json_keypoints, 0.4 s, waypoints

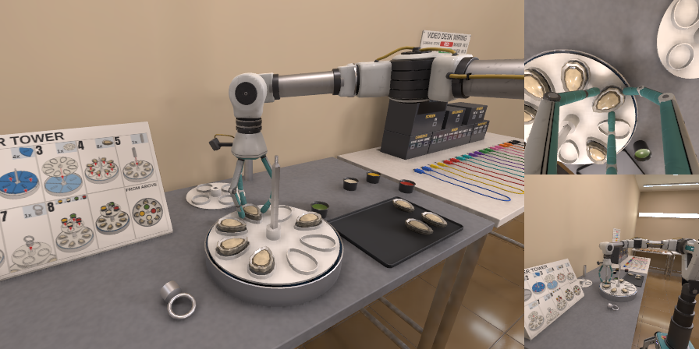R 662 -32 889, -2 0 -100, 23 -97 -1, 52, tips 0 -33 199, 28 16 200, -28 16 200. Base. Camera 185 405 1253, 65 -65 -38, -70 -71 1
{"arm": {"points": [663.6, -32.5, 1008.5, 653.5, 2.8, 888.7, 670.0, -67.5, 888.3], "thumb": [0.0, -32.9, 199.3], "index": [27.7, 15.8, 199.6], "middle": [-28.5, 16.3, 199.5]}, "base": [0.0, 0.0, 0.000]}

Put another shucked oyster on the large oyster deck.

{"arm": {"points": [663.5, -33.4, 1020.8, 653.0, 4.7, 901.0, 670.1, -70.9, 900.6], "thumb": [0.0, -34.7, 199.3], "index": [30.6, 18.0, 199.6], "middle": [-29.3, 17.0, 199.5]}, "base": [0.0, -0.1, 0.000]}
